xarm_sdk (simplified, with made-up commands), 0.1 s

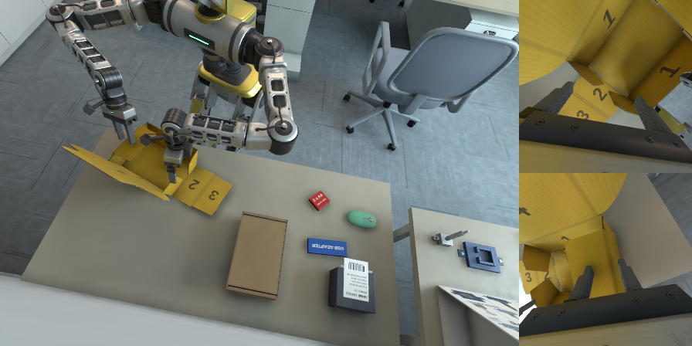R 441 -105 102, 35 24 -91, 2 -97 -24, 45. L 440 118 119, 13 -8 -99, -91 -41 -8, 110. Base. Camera 727 512 916, -45 -16 -88, -49 87 9
right.set_servo_cartesian([441.3, -105.2, 102.2, -164.9, -19.9, -4.0])
right.set_gripper_position(345)
left.set_servo_cartesian([440.3, 118.4, 118.7, -175.2, -7.0, -66.2])
left.set_gripper_position(850)
base.move(0.0, 0.0, 0.0)

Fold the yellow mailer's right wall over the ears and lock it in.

right.set_servo_cartesian([440.5, -106.4, 98.1, -165.5, -19.4, -3.7])
left.set_servo_cartesian([438.0, 119.8, 119.5, -177.7, -2.9, -79.6])
base.move(0.1, 0.0, 0.0)
